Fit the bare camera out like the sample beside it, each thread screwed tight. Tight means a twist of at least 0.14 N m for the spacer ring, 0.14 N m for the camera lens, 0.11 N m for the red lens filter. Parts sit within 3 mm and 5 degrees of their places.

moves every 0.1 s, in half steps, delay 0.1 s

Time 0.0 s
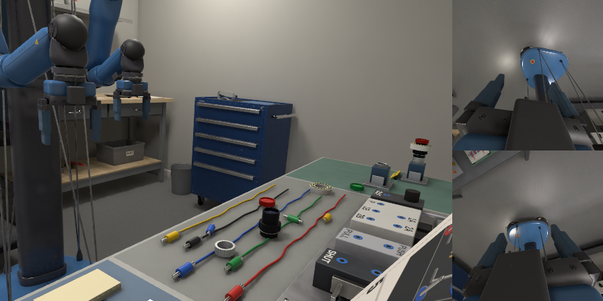C512 R421541433500600500426500433094e355506471 L426541537500600500426500433094e372507592

hold
B501500500
B503500501
B506499502
B510498503
B513498503
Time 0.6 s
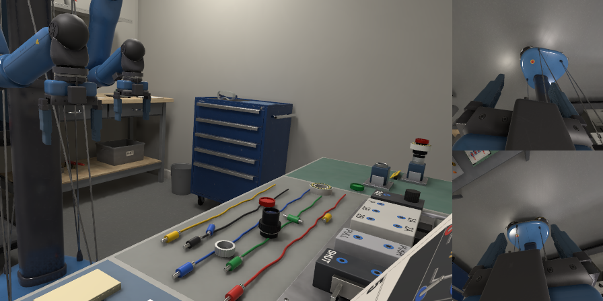C512 R422541432500600500426500433094e357506469 L427541537500600500426500433094e373507590

B516498504
B519497505
B521497506
B524497507
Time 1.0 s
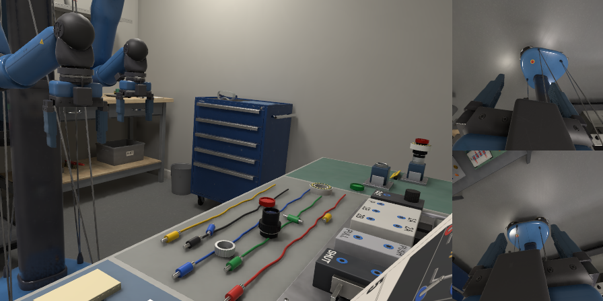C512 R428541426500600500427500432094e362506462 L431541531500600500427500432094e377507583

B527496507
B529496508
B531496509
B533495509
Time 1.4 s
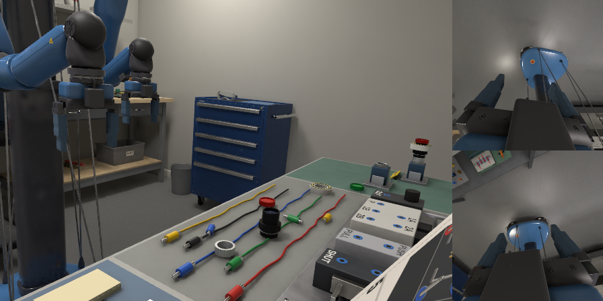C512 R438541418500600500429500430094e372506452 L438541523500600500429500430094e384507573

B535495509
B537495510
B539495511
B540494511
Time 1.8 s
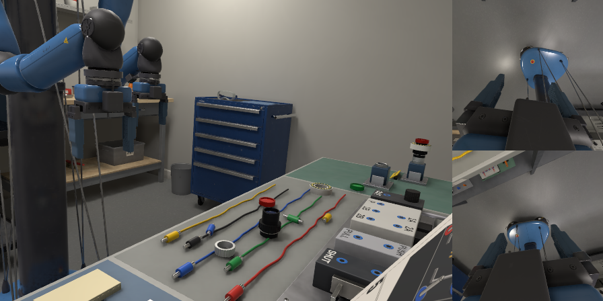C512 R450541408500600500431500428094e384506440 L448541513500600500431500428094e392507561

B540494511
B541494511
B542495511
B542495512
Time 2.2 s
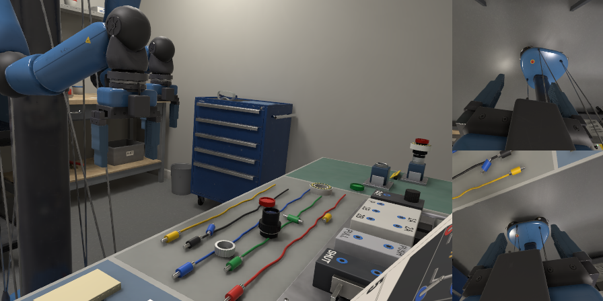C512 R465541396500600500433500426094e398506426 L459541501500600500433500426094e402507547

B542494512
B542494512
B542494511
B541494511
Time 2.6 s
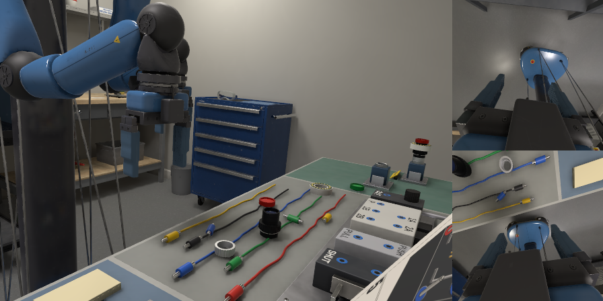C512 R482541385500600500436500423094e413506412 L472541490500600500436500423094e412507534

B540494511
B539495511
B538495510
B536495510
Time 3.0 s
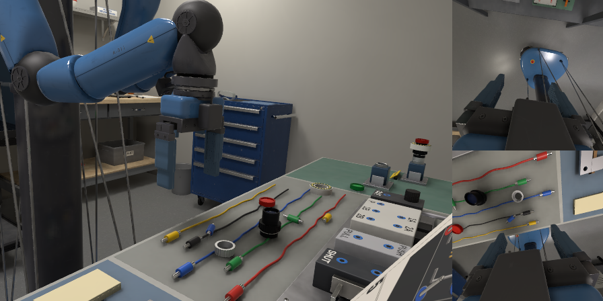C512 R497541375500600500439500421094e427506400 L483541479500600500439500421094e423507522

B534495510
B533496509
B531496508
B528496507
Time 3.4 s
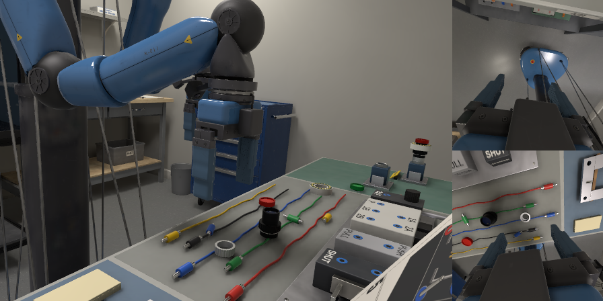C512 R510541367500600500441500419094e439506390 L494541470500600500441500419094e431507512

B525496507
B523497507
B520497506
B517498504
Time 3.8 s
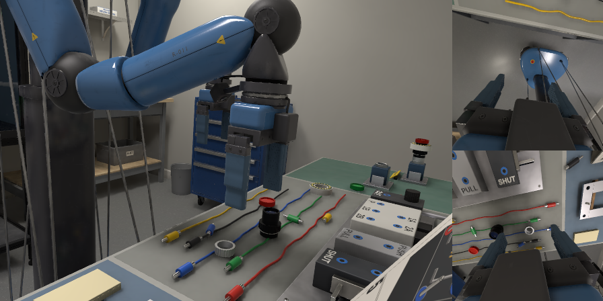C512 R520541361500600500443500418094e448506383 L502541464500600500443500418094e438507505

B514498504
B512498503
B508498502
B505499501
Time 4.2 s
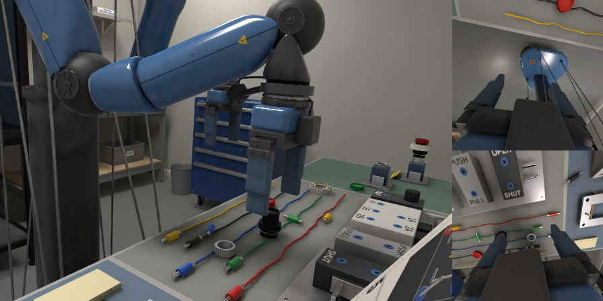C512 R525541358500600500443500417094e452506380 L506541461500600500443500418094e441507501

hold
hold
hold
R487498487498506499500 L501502483500506500500
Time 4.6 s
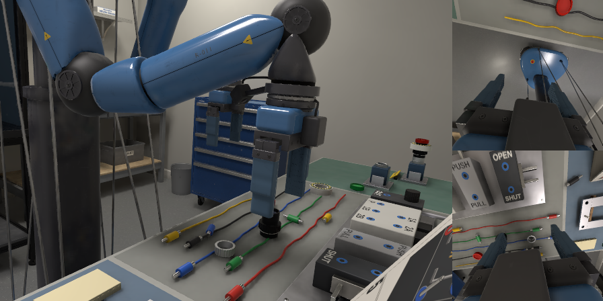C512 R526541358500600500444500417094e453506380 L506541461500600500443500418094e441507501

R474496469498514496500 L501508460498512499461
R453494444498518493500 L503514430498516499500
R435490424498522490500 L504516403498520499500
R423488414495524491500 L504520387498520499500
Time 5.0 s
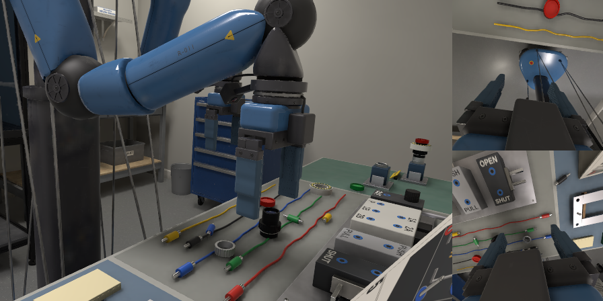C512 R518540349504600498435501424094e445509378 L507543450501600499436500423078e454511502

R419488409495524493500 L502520383497520500500
R421490410495524493500 L503520382499522502500
R424490416495524496500 L503522382502522501500
R433490427497524497500 L503522382502522501500
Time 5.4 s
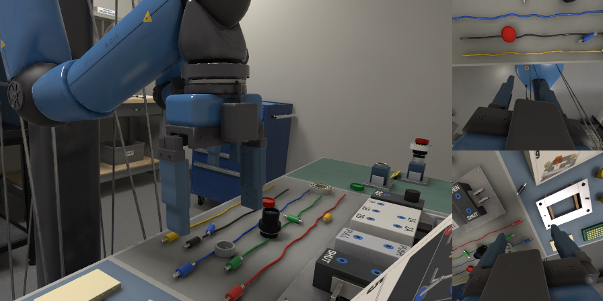C512 R501537330510599494422504437094e435511375 L507548424501600499424500435055e471515487

R447492442497524497500 L503520382500522503500
R463494460498520499500 L505520383499520502500
R477496474498516499500 L505522383497520500500
R490498487 L505522386497522500500
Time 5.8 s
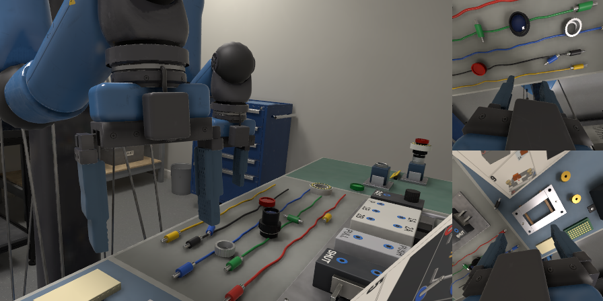C512 R490535318510599491413505451094e432512373 L507553398500600501415500448055e480514467

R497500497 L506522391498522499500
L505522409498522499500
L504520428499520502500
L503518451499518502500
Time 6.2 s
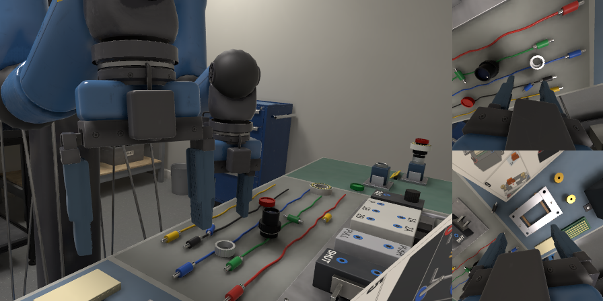C512 R490536317510599490412505453094e432512373 L508558376500600501407500463055e484510450

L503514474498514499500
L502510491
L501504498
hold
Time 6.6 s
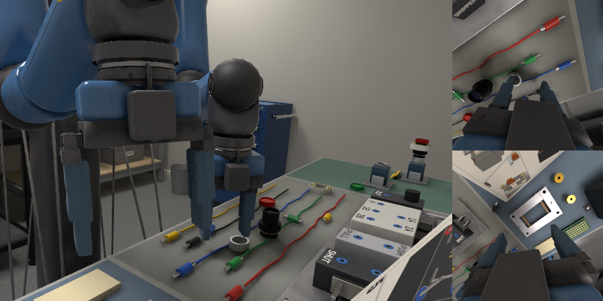C512 R490536317510599490412504453094e432512373 L508561371500600500405500470055e485508447

L500500500
hold
hold
L514488509500524500500
L528480520500548500500
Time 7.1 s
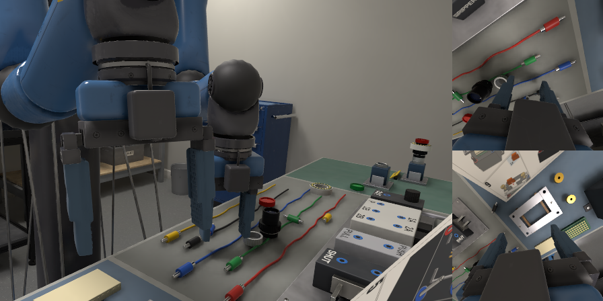C512 R490536317510599490412504453094e432512373 L509560371500600500403500477055e485508447

L545488534499568502500
L556500543500580500500
L545510534500572500500
L525514517500556500500
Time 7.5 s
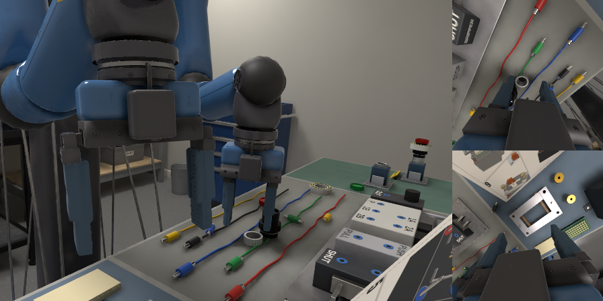C512 R490535317510599490412504453094e432512373 L519559379500600499405500530055e487510451

L508512506501532498500
hold
hold
hold
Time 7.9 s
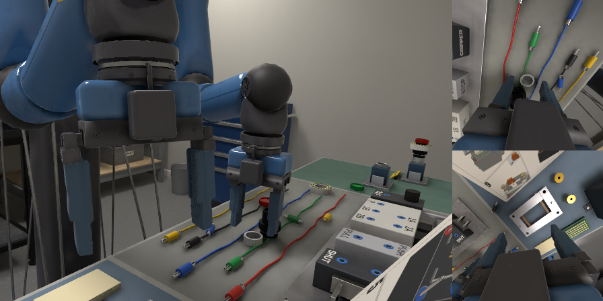C512 R489536317510599490412505453094e432512373 L520561379500600500410500543055e488510452

hold
L502512501
L500524500
L500524500
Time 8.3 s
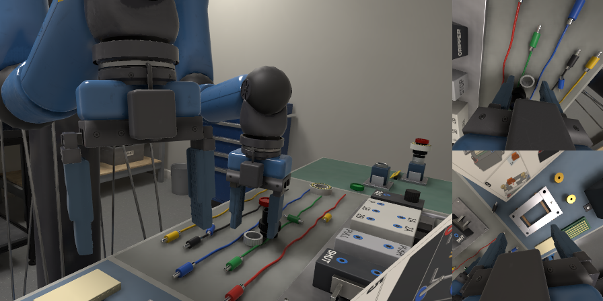C512 R490535317510599490412504453094e432512373 L521564379500600500410500543055e488510452

L500518500499500502460
L500510500499500502460
L500504500500500500460
hold
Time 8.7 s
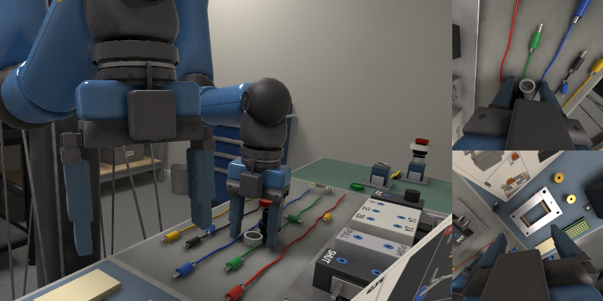C512 R490535317510599490412504453094e432512373 L521567379500600500410500543042e488510452

L499500502500500500460
L499500502500500500490
L500500500500500500490
L500500500500500500490
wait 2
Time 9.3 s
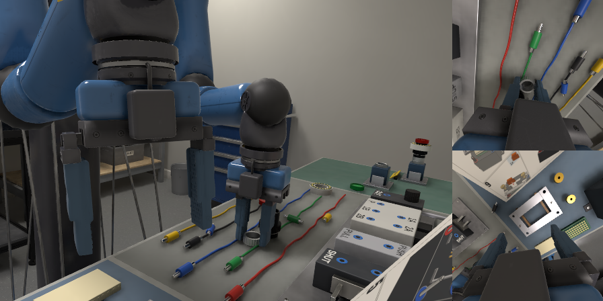C512 R490535317510599490412504453094e432512373 L521567379500600500410500543032e488510452

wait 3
L500480500500476500500
L502458501500448500500
L509430508500426500500
L519410521500412500500
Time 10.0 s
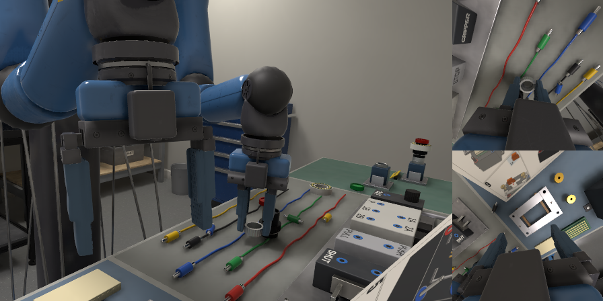C512 R490536317510599490412504453094e432512373 L521558380500600499400500510032e488510452

L540412543497406500500
L561430562496404499500
L576456574494402498500
L585476582494402498500
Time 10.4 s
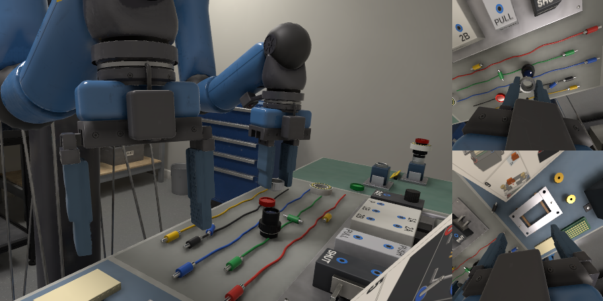C512 R490536317510599490412505453094e432512373 L534542392502600496419499441032e491511457

L586492588496404499500
L584500586497404500500
L584502586499404502500
L586502588500404503500
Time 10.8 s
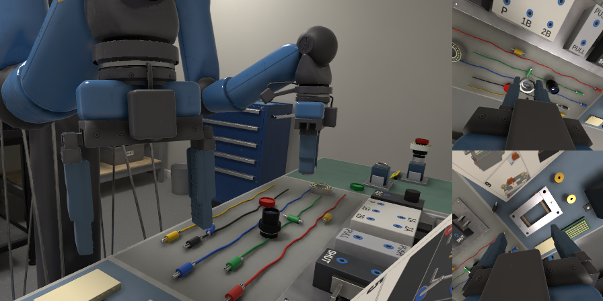C512 R490535317510599490412505453094e432512373 L553541411504600495480496402032e494512463

L585504589501404506500
L583504588501404506500
L583504588502404504500
L583504588503404505500
